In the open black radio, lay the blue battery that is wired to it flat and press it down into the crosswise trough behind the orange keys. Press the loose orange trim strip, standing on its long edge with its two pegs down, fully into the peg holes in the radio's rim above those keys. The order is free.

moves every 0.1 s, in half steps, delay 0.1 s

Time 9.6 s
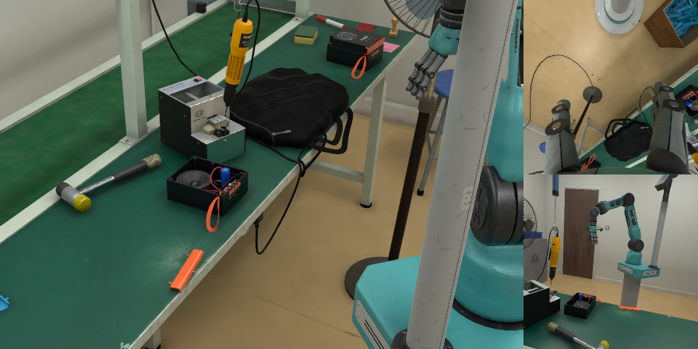C532 R592650571500600501405500468106t500436622i519562623m500562623r481562623

hold
R486508503500504500500t500503500i500496500m500496500r500496500
R462518506502508500500t500507500i500493500m500493500r500493500
R433532511504514500500t500510500i500490500m500490500r500490500
R413540516506518502500t500511499i500490499m500490499r500490499
R399548520506520502500t500509499i500490499m500490499r500490499
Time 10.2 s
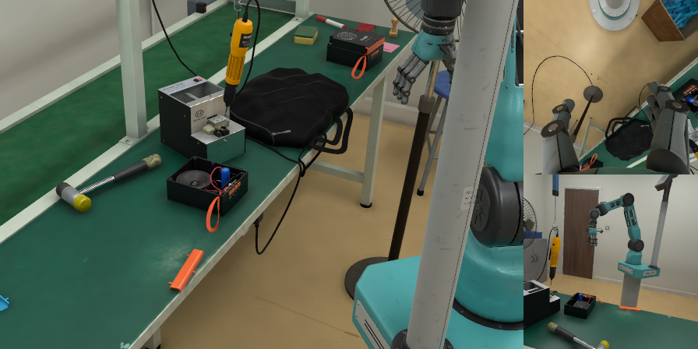C532 R583655573500600503403501475095t500444622i519554624m500554624r481554624

R393550521506522502500t500508500i500489500m500489500r500489500
R389552521506522502500t500506500i500489500m500489500r500489500
R389552521506522502500t500506500i500489500m500489500r500489500
R389552521506522504500t500507500i500488500m500488500r500488500
R391554521506524504500t500508499i500494500m500494500r500494500
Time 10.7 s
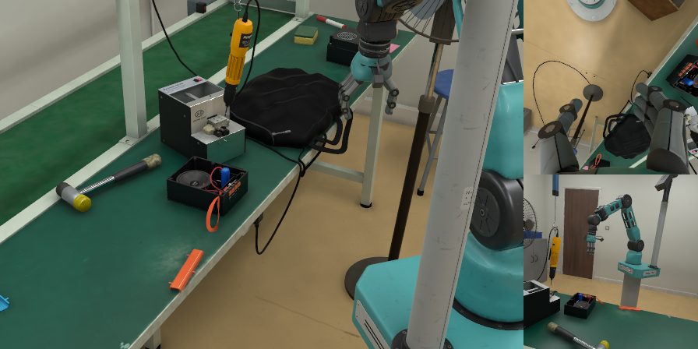C532 R554668578499600508400500495069t500454622i519538623m500538623r481538623

R391552521508524504500t500509499i500495500m500495500r500495500
R389552519508522504500t500510500i500496500m500496500r500496500
R389552519506522504500t500510500
R389552521506522504500t500502500i500497500m500497500r500497500
R389552521506522504500t500514498i500490499m500490499r500490499
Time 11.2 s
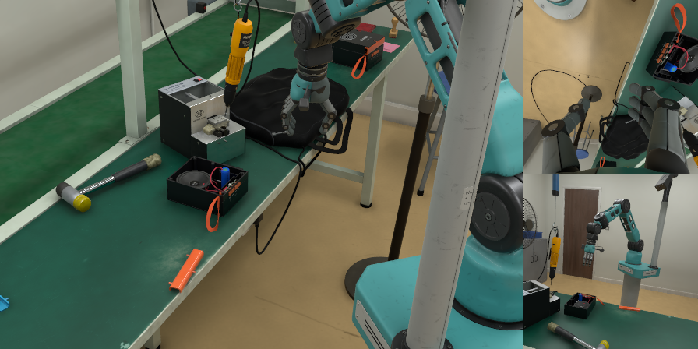C532 R525682583498599513401496516050t500465622i519530623m500530623r481530623

R389552521508522506500t500502500i500499500m500499500r500499500
R391552521508522506500t500504500i500499500m500499500r500499500
R395550519506522506500t500499500i500504500m500504500r500504500
R409544516504518504500t500499500
R427534515504514504500i500502500m500502500r500502500
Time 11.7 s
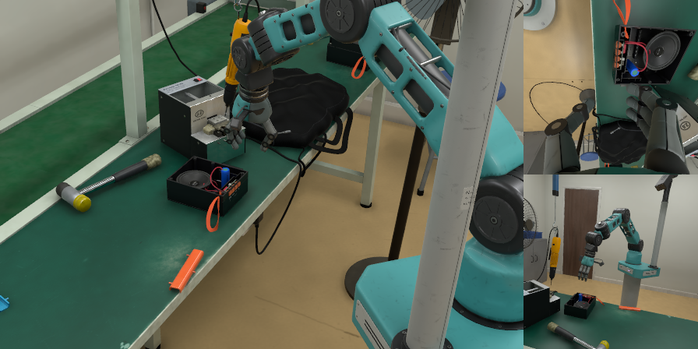C532 R496696589497598519407490535043t500470621i519528623m500528623r481528623

R452522510504510504500
hold
R496500500
hold
hold
R496510502508500494500t500504500i500496500m500496500r500496500
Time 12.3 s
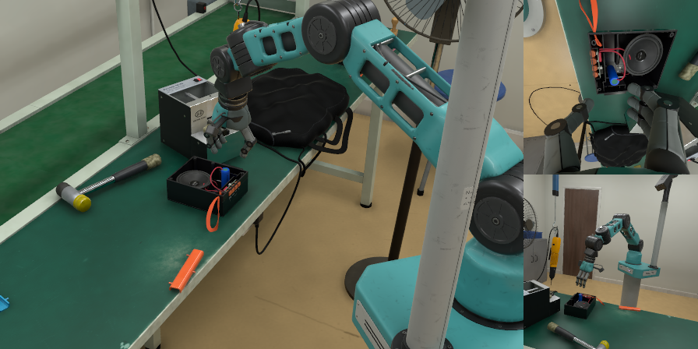C532 R488699590496598521409488540045t500470621i519529623m500529623r481529623

R490526502521502487500t500502500i500499500m500499500r500499500
R484540501533504479500t500507499i500497500m500497500r500497500
R482546503539504476500t500502500i500498500m500498500r500498500
R484546503533504479500t500503500
R492540504521502489500t500508498i500495499m500495499r500495499
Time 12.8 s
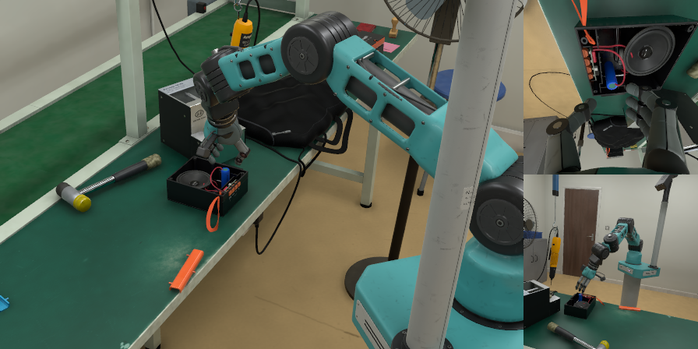C532 R485706591509591540409491540038t500474621i519526623m500526623r481526623

R498532504510500494500t500500501i500499500m500499500r500499500
R500528504504500498500t500505500i500497500m500497500r500497500
R500520504t500499501i500499501m500499501r500499501
Rt500503500i500496500m500496500r500496500
Rt500506500i500493500m500493500r500493500
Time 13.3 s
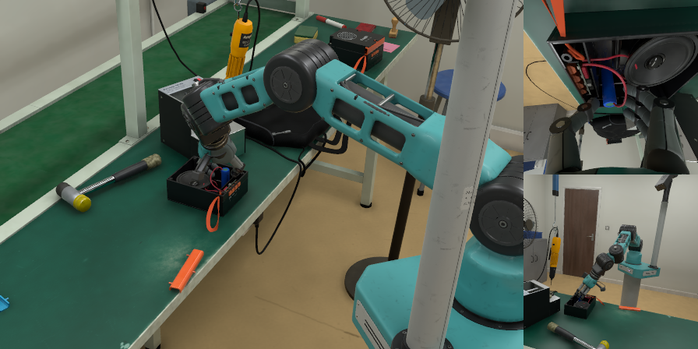C532 R485715592514586549409492540031t500478621i519523623m500523623r481523623

R500500500t500509500i500490500m500490500r500490500
Rt500503500i500499500m500499500r500499500
Rt500508498i500496499m500496499r500496499
Rt500501500i500498500m500498500r500498500
Ri500499500m500499500r500499500
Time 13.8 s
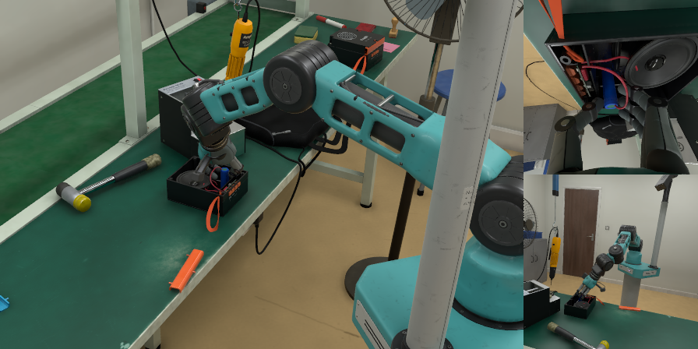C532 R485715592514586549409492540018t500484621i519517623m500517623r481517623

Rt500504499i500498499m500497499r500498499
Rt500510496i500496498m500495498r500496498
Rt500509497
Rt500506498i500498500m500495499r500498500
hold
